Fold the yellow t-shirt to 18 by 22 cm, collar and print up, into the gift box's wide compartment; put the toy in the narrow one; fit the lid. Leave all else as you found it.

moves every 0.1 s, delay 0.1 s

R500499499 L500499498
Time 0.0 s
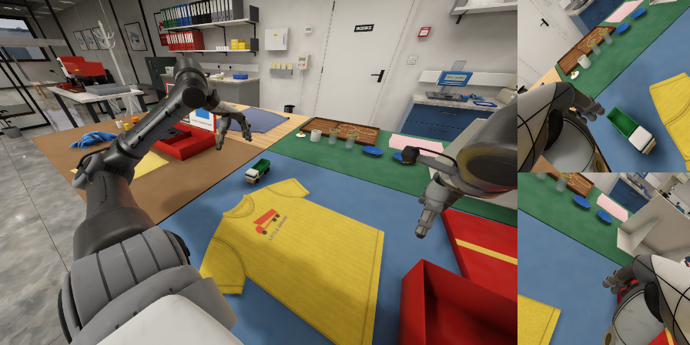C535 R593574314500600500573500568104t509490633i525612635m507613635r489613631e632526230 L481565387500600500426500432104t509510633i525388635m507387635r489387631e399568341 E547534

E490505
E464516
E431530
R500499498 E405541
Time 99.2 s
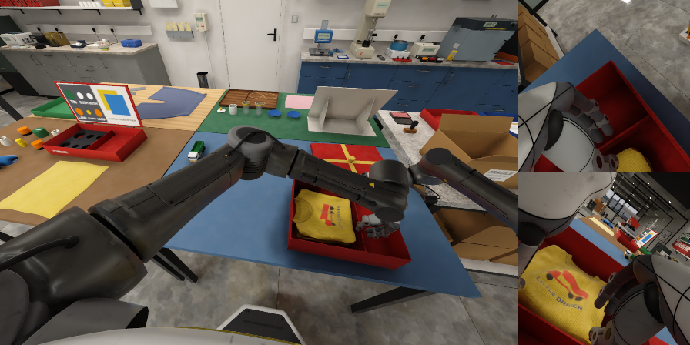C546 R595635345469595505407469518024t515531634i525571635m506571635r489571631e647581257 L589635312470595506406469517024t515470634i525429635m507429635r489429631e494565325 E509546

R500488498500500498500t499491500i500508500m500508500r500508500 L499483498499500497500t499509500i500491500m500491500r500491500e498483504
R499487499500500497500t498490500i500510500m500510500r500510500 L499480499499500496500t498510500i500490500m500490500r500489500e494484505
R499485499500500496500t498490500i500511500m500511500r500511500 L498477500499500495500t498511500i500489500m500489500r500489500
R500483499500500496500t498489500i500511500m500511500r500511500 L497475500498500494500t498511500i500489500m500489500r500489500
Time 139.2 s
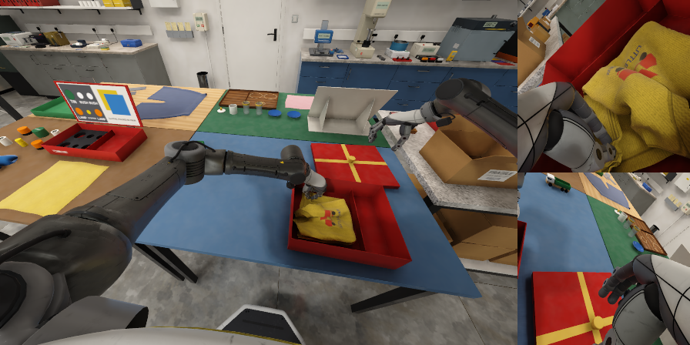C546 R622601384500600500431500573064t512511634i525591635m506591635r488592631e640558281 L557652357502600510402500518000t517458633i518442634m507452568r488454560e450581335 E509546

Lt503474488
Lt503474488
L499500499t503473488
L498498499t503473488
L497495499t503473488
L496491498t503473488
L495490498t503473488
L494490496t503473488
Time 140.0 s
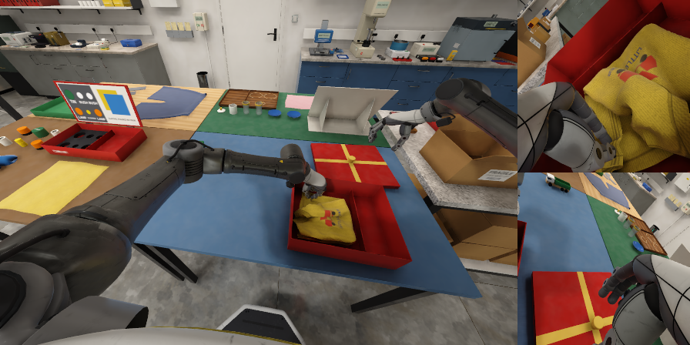C546 R622601384500600500431500573064t512511634i525591635m506591635r488592631e640558280 L557650357502600510402500518000t517457633i518442634m507452568r488454560e449580335 E509546

L494491495t503473488
L494493495t503473488
L495495496t503473488i505525488
L497497497500501500500t503473488
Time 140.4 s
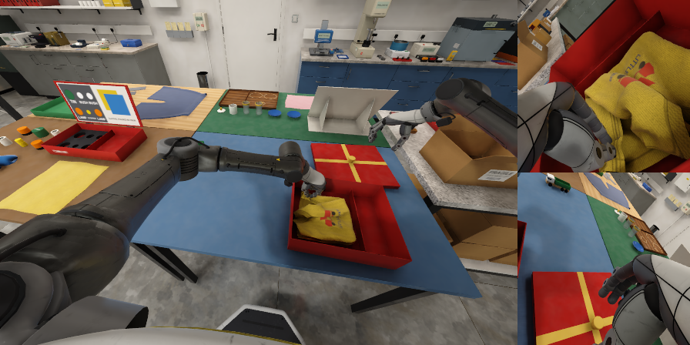C546 R622601384500600500431500573064t512511634i525591635m506591635r488592631e640558280 L554646355502599510402500518000t517457634i518442634m507452568r488454560e446579336 E509546

Lt503473488
Lt503472487i505525487
Lt503472487
Lt503472487
Lt503472487
Lt503472487
Lt503472487
Lt503472487
Lt503472487
Lt503472487
Lt503472487
Lt503472487
Lt503472487
Lt503472487
Lt503472487
Lt503472487
L499500497t503472487
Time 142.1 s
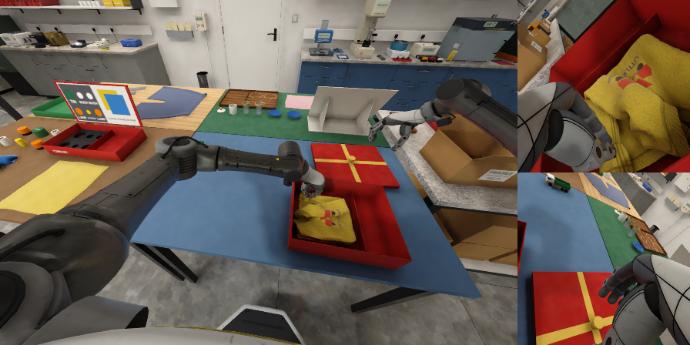C546 R622601384500600500431500573064t512511634i525591635m506591635r488592631e640558280 L554646355502600510402500519000t517457634i518442634m507452568r488454560e445578336 E509546

L498501495498500500500t503472487
L497503494497500500500t503472487
L497504493496499501500t503472487
L497504492495499501500t503472487
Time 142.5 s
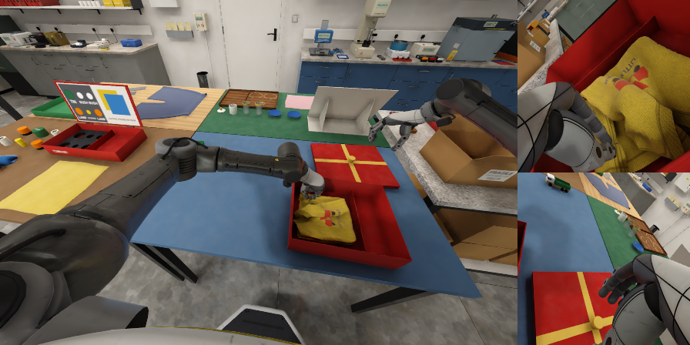C546 R622601384500600500431500573064t512511634i525591635m506591635r488592631e640558280 L553647353501600507402500519000t517457634i518442634m507452568r488454560e445579336 E509546

L497503491494500501500t503472487
L497502491494500501500t503473487
L497501491494500501500t503473487
L497500492494500501500t503473487
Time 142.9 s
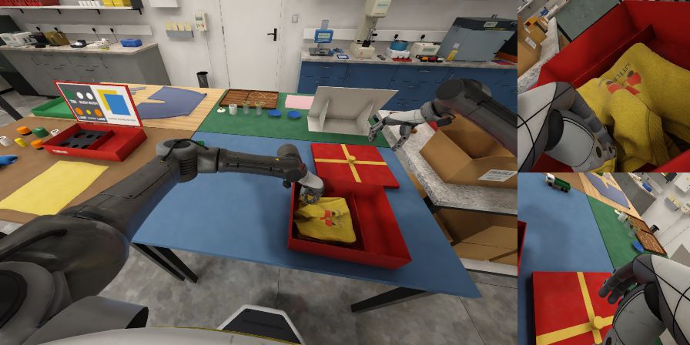C546 R622601384500600500431500573064t512511634i525591635m506591635r488592631e640558280 L552649349499600497402500518000t517457634i518442634m507452568r488454560e445580335 E509546

L498500492494500501500t503473487
L498500492494500501500t503473487i505526487
L498500492494500501500t503473487
L498500492494500501500t503473488
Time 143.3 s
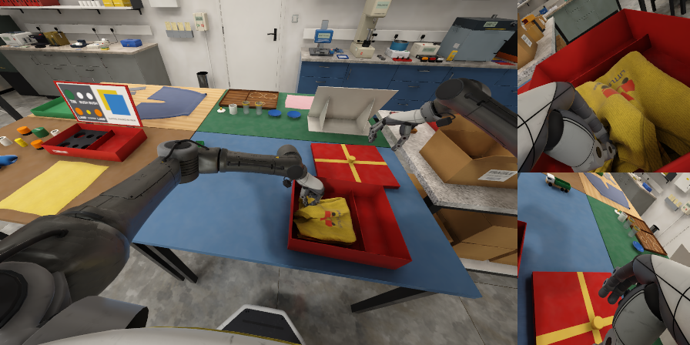C546 R622601384500600500431500573064t512511634i525591635m506591635r488592631e640558280 L552649346498599489402500518000t517456633i518442635m507452568r488454560e446581335 E509546

L499500493494500501500t503473488
L499499494494500501500t503473488
L499499494495500501500t503473487
L499499495496500501500t503473487i505527486
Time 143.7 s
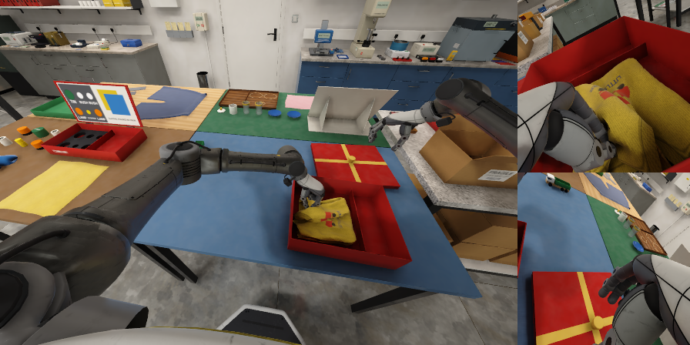C546 R622601384500600500431500573064t512511634i525591635m506591635r488592631e640558280 L552649343496598480402500518000t518456634i518442635m507452568r488454560e447582335 E509546

L499499496497500501500t503473487
Lt503473487
Lt503473487
Lt502476489i504523488
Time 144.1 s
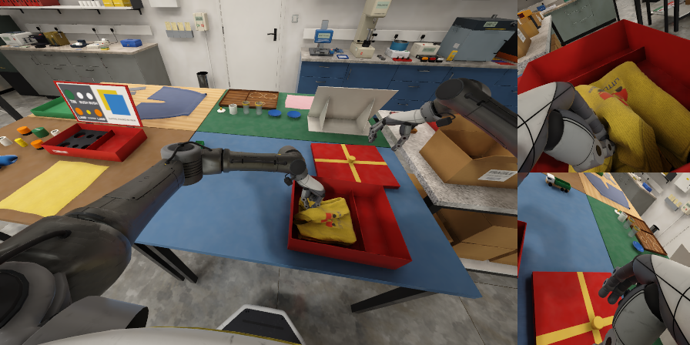C546 R622601384500600500431500573064t512511634i525591635m506591635r488592631e640558280 L552649342495597476402500518000t518453633i519445634m507452568r488454560e448582334 E509546

Lt502476489
Lt502476488
Lt503475488i505525487
Lt503475488
Lt503476488i505525487
L499497501501500499500t501484493i503517492m500500502r501501502
L499494503502500499500t498503499i500499498m500500505r501502506
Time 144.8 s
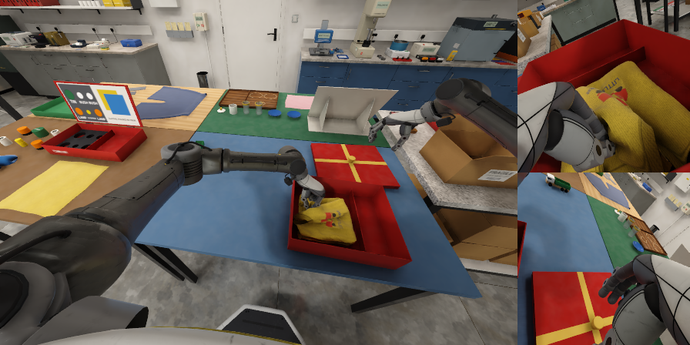C546 R622601384500600500431500573064t512511634i525591635m506591635r488592631e640558280 L552649342496597476402500518000t518454633i518444634m507452568r488454560e448582334 E509546

L499491504503500499500t497518502i498484501m499501510r500501508
L500490505505500499500t497519502i496482501m499500508r500500507
L500490506505500499500i497486501m500500506r500501505e501492503
L499490505505500499500t499506500i498495500e500491503
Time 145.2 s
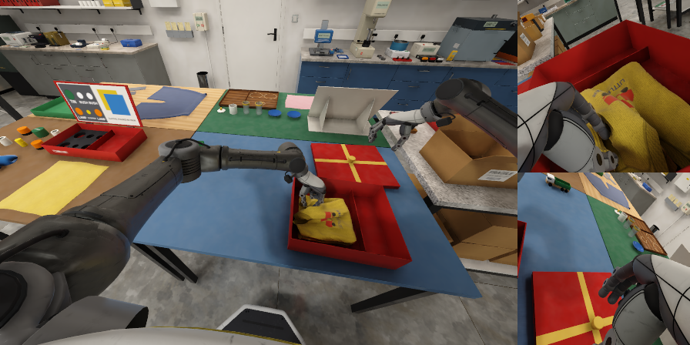C546 R622601384500600500431500573064t512511634i525591635m506591635r488592631e640558280 L552646344497598482402500518013t515470635i518429635m507452577r489455569e447580335 E509546

L499491506506500499500m500500502r500501502e500492503
L500491505506500499500m500501501
L500492504505500499500
L500492505505500498500
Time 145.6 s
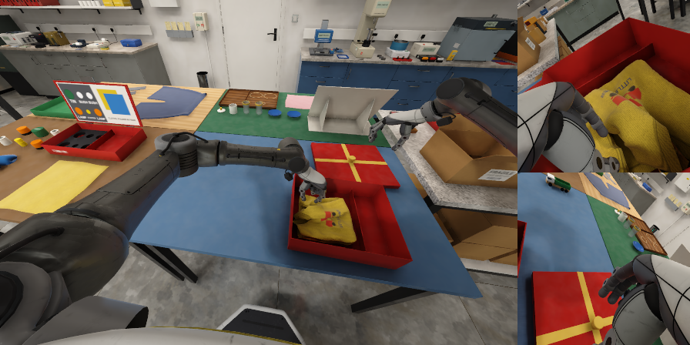C546 R622601384500600500431500573064t512511634i525591635m506591635r488592631e640558280 L553642348498599490402500518017t515473634i516426635m507453580r489457571e446576336 E509546

L500494504505500498500
L500495503505500499500
L500496502505500500500
L499497501
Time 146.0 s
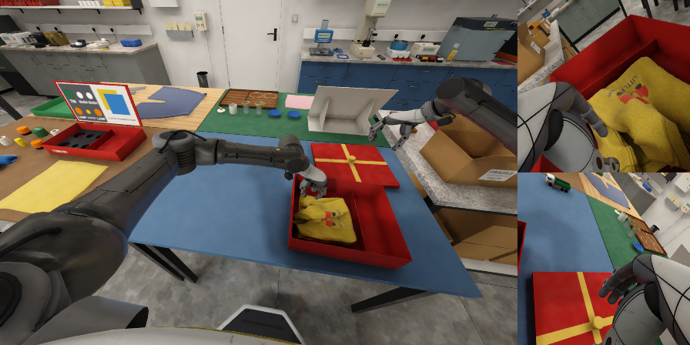C546 R622601384500600500431500573064t512511634i525591635m506591635r488592631e640558280 L553640350500600498402500518017t515473634i516426635m507453580r489457572e445574337 E509546

L499499500502500499500
L499499499
hold
hold
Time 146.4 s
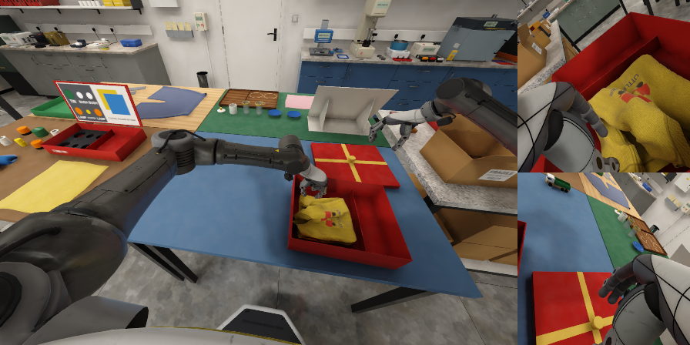C546 R622601384500600500431500573064t512511634i525591635m506591635r488592631e640558280 L553640351500600500402500518017t515473634i516426635m507453580r489457572e445574337 E509546

hold
hold
hold
hold
L499499499
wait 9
L499503499
L499508499
L499511500
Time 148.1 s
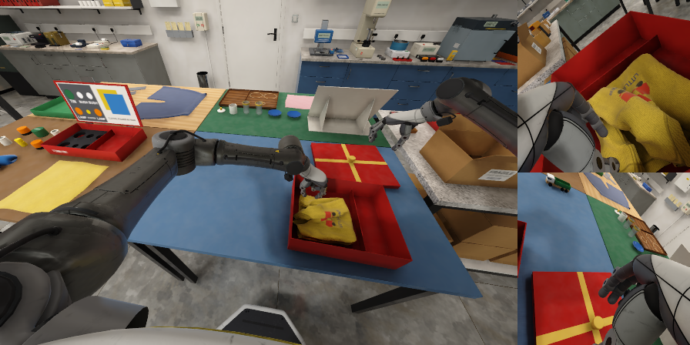C546 R622601384500600500431500573064t512511634i525591635m506591635r488592631e640558281 L553642351500600500402500518017t515473634i516426635m507453580r489457572e445575337 E509546

L499513500
L499514500500500501500
L499514500
L500512499
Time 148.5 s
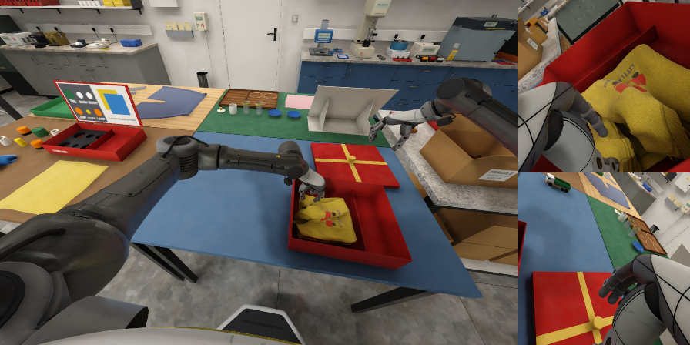C546 R622601384500600500431500573064t512511634i525591635m506591635r488592631e640558280 L553648351499600500402499518017t515473634i516426635m507453580r489457572e447579336 E509546

L499509499
L499504499
hold
hold
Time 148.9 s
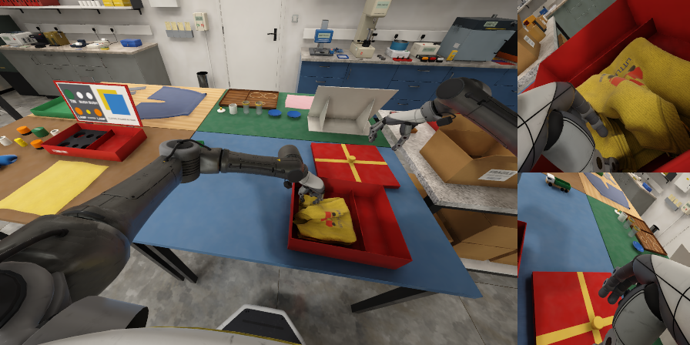C546 R622601384500600500431500573064t512511634i525591635m506591635r488592631e640558281 L554651351499600500402499518017t515473634i516426635m507453580r489457572e447580335 E509546

hold
L499500499
L499501499
hold
L498501499i499499501
L498502499
hold
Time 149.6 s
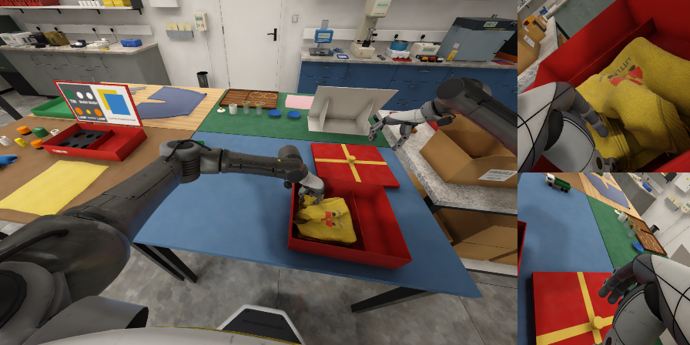C546 R622601384500600500431500573064t512511634i525591635m506591635r488592631e640558281 L554651351500600500402500518017t515473634i516426635m507453580r489457572e447581335 E509546

L499501499i500499500
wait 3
Lt501497500i500502500
Lt501494500i500506500
hold
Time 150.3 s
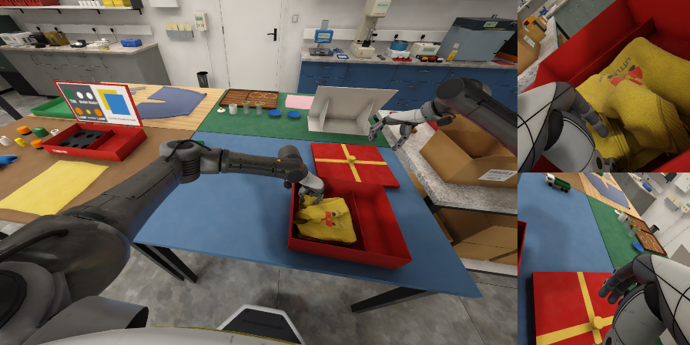C546 R622601384500600500431500573064t512511634i525591635m506591635r488592631e640558281 L554651351500600500402500518017t515473634i516426636m507453580r489457572e447581335 E509546

Lt501495500i500507500
Lt501495500i501507500
L498502499t501495500i501508500
Lt501494500i501509499
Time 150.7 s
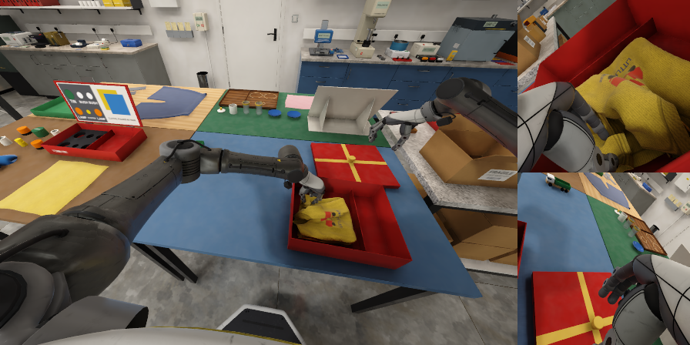C546 R622601384500600500431500573064t512511634i525591635m506591635r488592631e640558281 L554651351500600500402500518009t515468635i516431636m507453580r489457572e447581335 E509546

Lt501494500i501510499
Lt501494500i501504499
L498501499t501493499
Lt501492499
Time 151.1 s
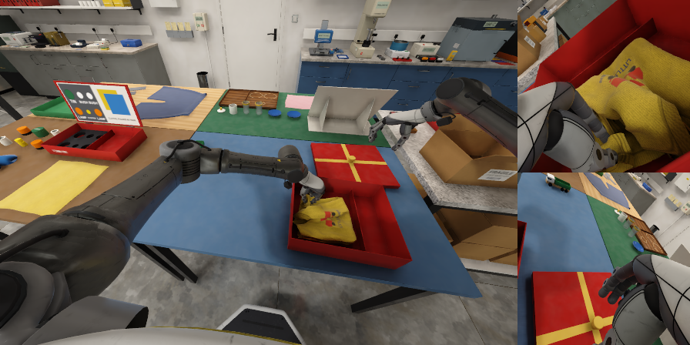C546 R622601384500600500431500573064t512511634i525591635m506591635r488592631e640558281 L554651351500600500402500518001t516463635i517437637m507453580r489457572e447581335 E509546

L498502499t501492499i500501499
hold
Lt501492497i501510497r500500499
L499501499t502482493i503520493m500500497r500500497
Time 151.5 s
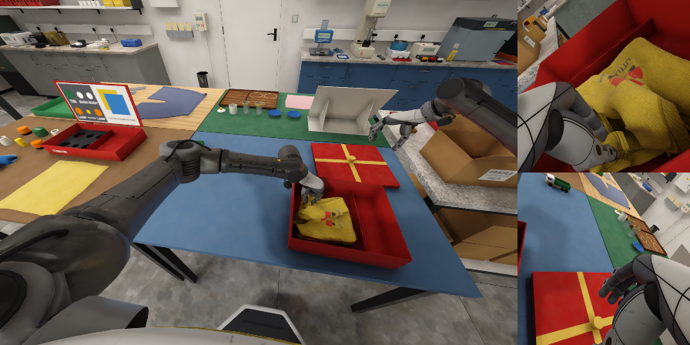C546 R622601384500600500431500573064t512511634i525591635m506591635r488592631e640558281 L554651351500600500402500518000t517459635i517436636m507453580r489457572e447581335 E509546

L499501499t503473487i505529487
L499501499t504471486i506528486m500500496r500500497
Lt503471486m500500497r500500497
Lt503472486m500500497r500500497
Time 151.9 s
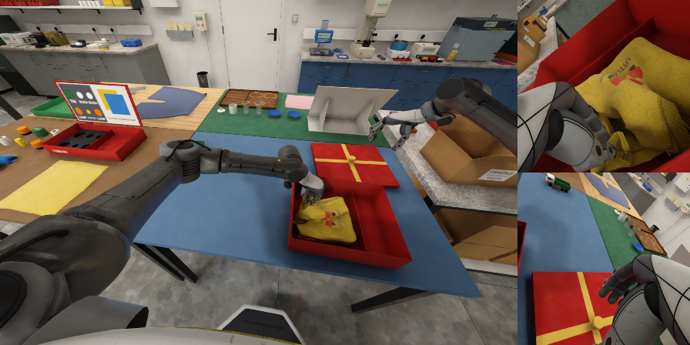C546 R622601384500600500431500573064t512511634i525591635m506591635r488592631e640558281 L554651351500600500402500518000t517457634i518441635m507453576r489456568e447581335 E509546

Lt503471486m500500497r500500497
L499502499t503471487m500500497r500499497
Lt503471487m500500497r500499497
Lt503471487m500500497r500499497
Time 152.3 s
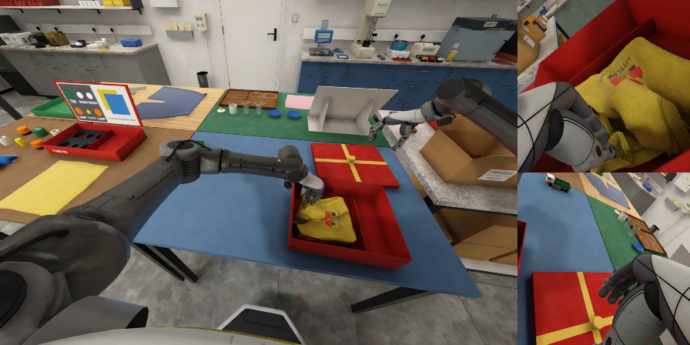C546 R622601384500600500431500573064t512511634i525591635m506591635r488592631e640558281 L554651351500600500402500518000t517457634i518441635m507453572r489456564e447581335 E509546

L498501499t503471486m500500497
Lt503471486m500499497r500499498
Lt503471486
Lt503471487m500499498r500498499
L499502499t503471487
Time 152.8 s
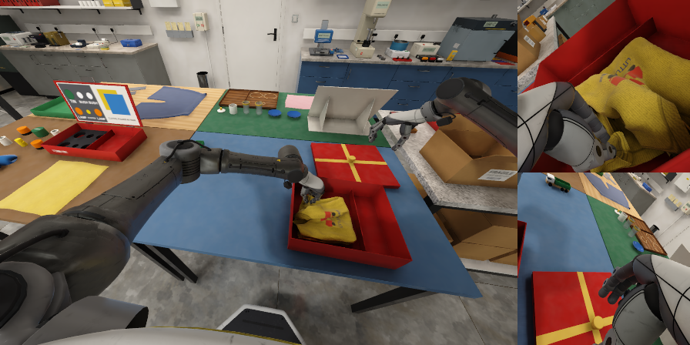C546 R622601384500600500431500573064t512511634i525591635m506591635r488592631e640558281 L554651351500600500402500518000t517457634i518441635m507452568r489454561e447581335 E509546

Lt503471487
Lt503471486
Lt503471486
Lt503471486
Lt503471486
Lt503471487
L498501499t503471487
L498497498t503471486
L497494497t503471486
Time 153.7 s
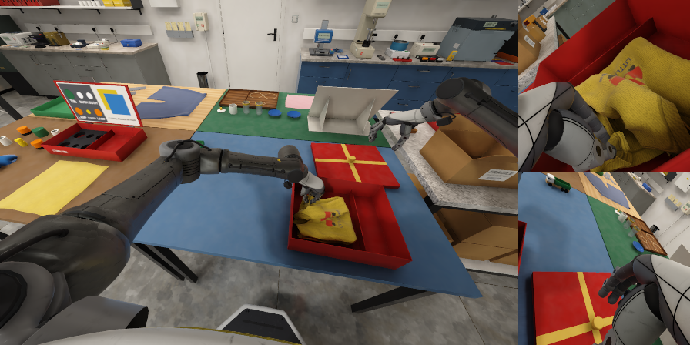C546 R622601384500600500431500573064t512511634i525591635m506591635r488592631e640558281 L554651351500600500402500518000t517457634i518441635m507452567r489453560e447581335 E509546

L496493496499498499500t503471486
L496494496498496499500t503471486
L497496495498494500500t503471487
L497497494497493501500t503471487
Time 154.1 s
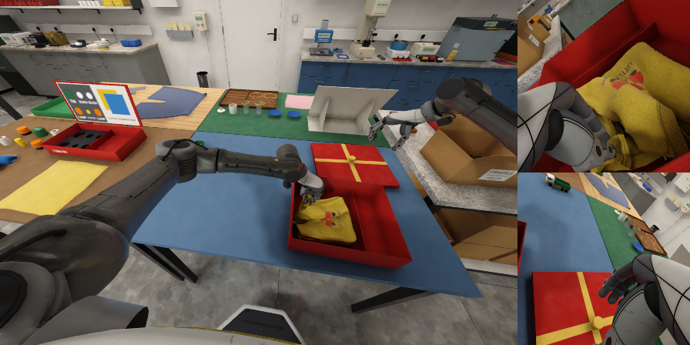C546 R622601384500600500431500573064t512511634i525591635m506591635r488592631e640558281 L553648350500600498401500514000t517457634i518441635m507452567r489453560e445580335 E509546

L497499494497493500500t503471486
L497499495497494500500t503471486
L496499495497494500500t503471486
L497500495497494500500t503471486
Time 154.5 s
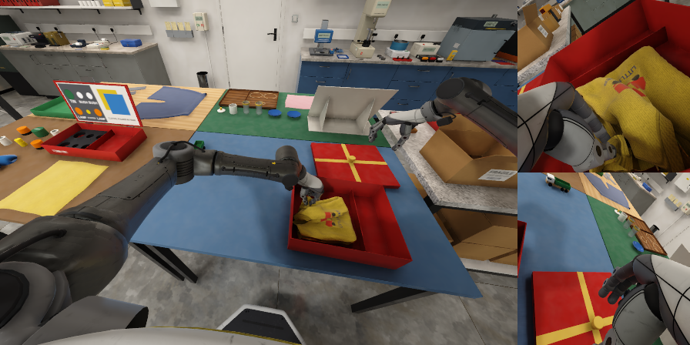C546 R622601384500600500431500573064t512511634i525591635m506591635r488592631e640558280 L552648348500600493400500504000t517457634i518441635m507452567r489453560e443581335 E509546

L498501494496494500500t503471486
L498501495496494500500t503471486
L498501496497494500500t503471486
L498501496498494500500t503471486
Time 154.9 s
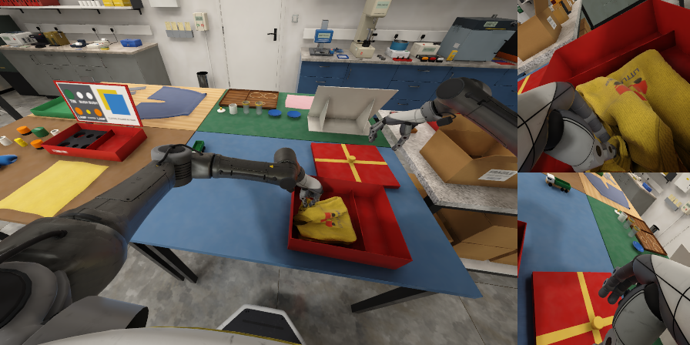C546 R622601384500600500431500573064t512511634i525591635m506591635r488592631e640558281 L551649346501599487400500493000t517457634i518441635m507452567r489453560e440584334 E509546

L498501496498495499500t503471486
L498501497498497499500t503471486
Lt503471486
Lt503472486
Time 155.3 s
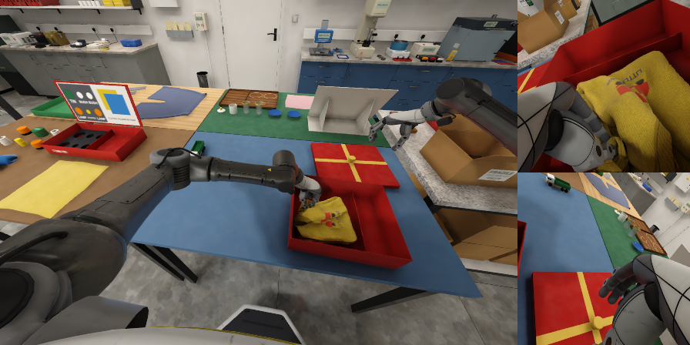C546 R622601384500600500431500573064t512511634i525591635m506591635r488592631e640558281 L551650345502599485401500488000t517457634i518441635m507452567r489453560e439586333 E509546

Lt503472486
Lt503471487
L499499498t503471487
Lt503471487
Lt503471487
Lt503471486
L500499500501501500500t503471486
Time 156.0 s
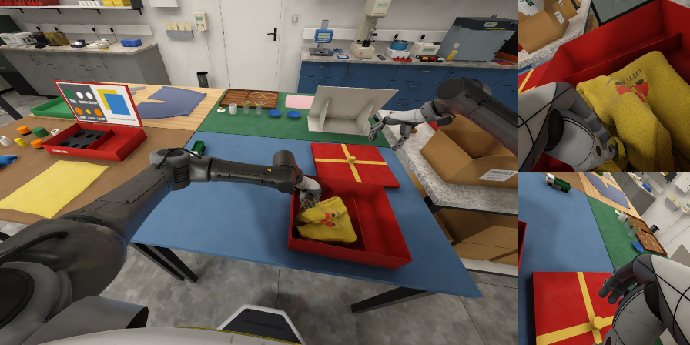C546 R622601384500600500431500573064t512511634i525591635m506591635r488592631e640558281 L551650345502599485401500489000t517457634i518441635m507452567r489453560e439586333 E509546

L501499501503503500500t503471486
L502499502504505500500t503471487
L503500502504507500500t503471487
L503500503505507500500t503471486
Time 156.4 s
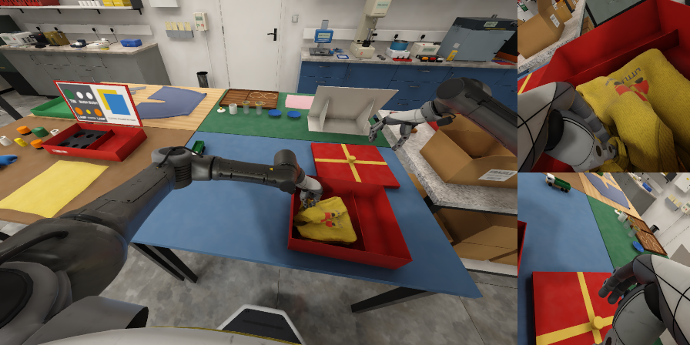C546 R622601384500600500431500573064t512511634i525591635m506591635r488592631e640558281 L552650346501599489400501494000t517457634i518441635m507452567r489453560e441585333 E509546

L503499503505507500500t503471486
L503499503505507500500t503471486
L503499503505506500500t503471486
L502499502504505500500t503472486
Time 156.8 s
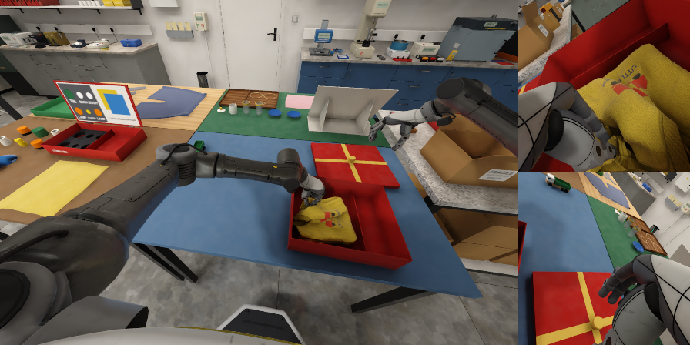C546 R622601384500600500431500573064t512511634i525591635m506591635r488592631e640558281 L554650348500600496400500505000t517457634i518441635m507452567r489453560e444583334 E509546

L501499501503504500500t503472486
L500499500502503500500t503472487
Lt503471487
Lt503471487
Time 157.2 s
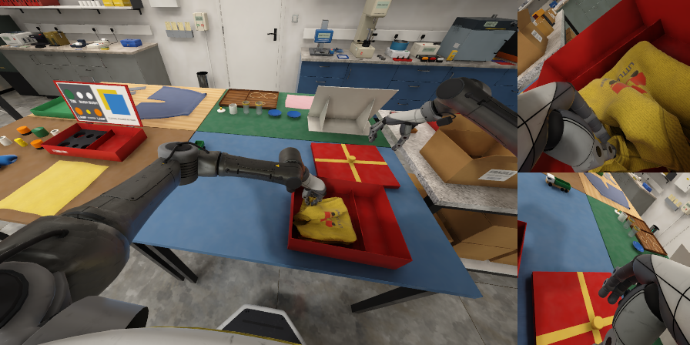C546 R622601384500600500431500573064t512511634i525591635m506591635r488592631e640558281 L555650349500600500401500511000t517457634i518441635m507452567r489453560e445582335 E509546

Lt503471487
Lt503472487i505527487
Lt501482492i503517492m500500502r500501502
Lt499502498i500499498m500501508r500503507
Lt497516500i499485500m499500508r500501507
Lt497519501i499482501m499501509r500503508
Lt497517501r500501505
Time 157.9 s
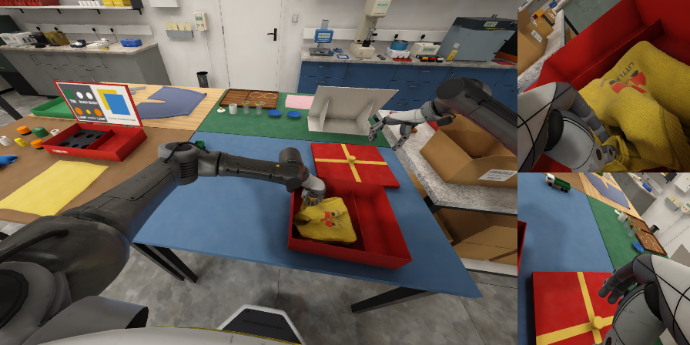C546 R622601384500600500431500573064t512511634i525591635m506591635r488592631e640558281 L554650349500600500401500511000t517461633i517437634m507452574r489455566e446582335 E509546

Lt499506500i499495500m500501504
Li499500500
Lt500499500
hold
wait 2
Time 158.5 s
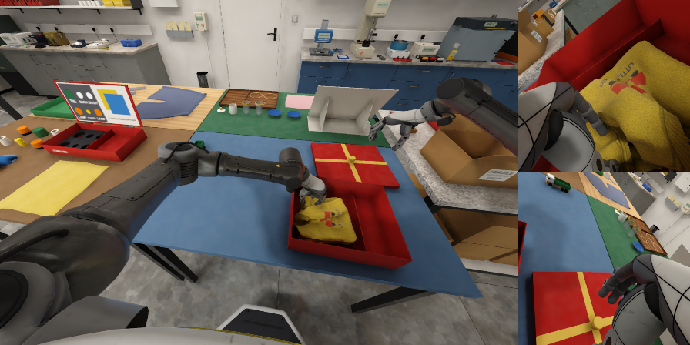C546 R622601384500600500431500573064t512511634i525591635m506591635r488592631e640558281 L554650349500600500401500511020t514475634i516424635m507453580r489456571e446582335 E509546

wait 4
L499498499
hold
hold
L499498499
L499497500500501500500
L499496500
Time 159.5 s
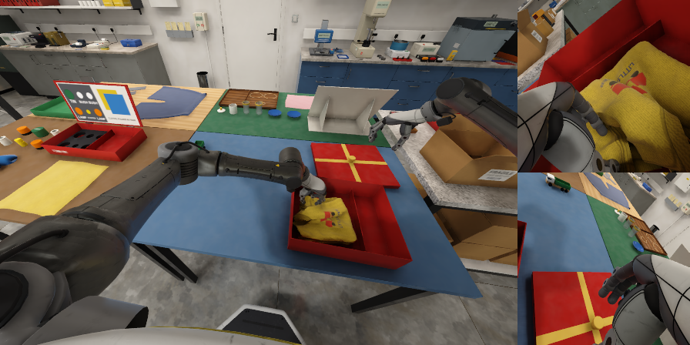C546 R622601384500600500431500573064t512511634i525591635m506591635r488592631e640558281 L555650349500600500401500511020t514475634i516424635m507453580r489456571e446582335 E509546

L499495499500501500500e503494502
L499493499500502500500
L499492499500502500500
L499489498500502500500
